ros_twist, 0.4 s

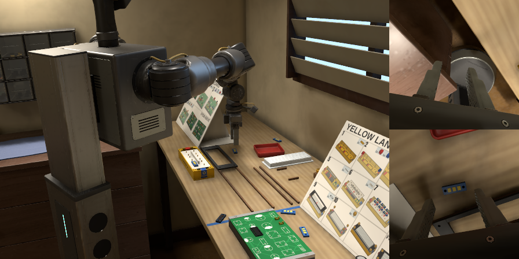R 596 2 827, 0 1 -100, -61 -79 -1, 61. L 369 304 881, 0 0 -100, 21 -98 0, 37. Base. Camera -565 -1069 1415, 62 71 -32, 74 -67 -6

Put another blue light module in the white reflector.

right_twist: {linear: {x: 0.000, y: 0.001, z: -0.085}, angular: {x: 0.00, y: 0.00, z: 0.00}}
right_gripper: {position: 0.061}
left_twist: {linear: {x: 0.000, y: 0.000, z: 0.000}, angular: {x: 0.00, y: 0.00, z: 0.00}}
left_gripper: {position: 0.037}
cmd_vel: {linear: {x: 0.000, y: 0.000}, angular: {z: 0.000}}
